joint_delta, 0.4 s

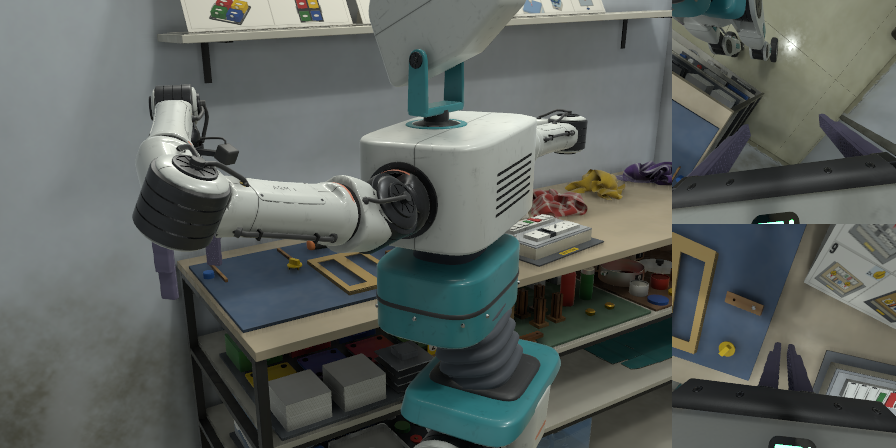R joints 102 105 -102 110 -93 91 21, 290 -540 93, 0 0 -100, -28 -96 0, 12. L joints 147 73 -123 123 -65 101 -117, 330 329 256, 0 0 -100, -26 97 0, 128. Torso joints 392. Base. Camera -382 995 634, 53 -79 -31, -84 -54 -4

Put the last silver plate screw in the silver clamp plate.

R469406508476512470128500 B500500500
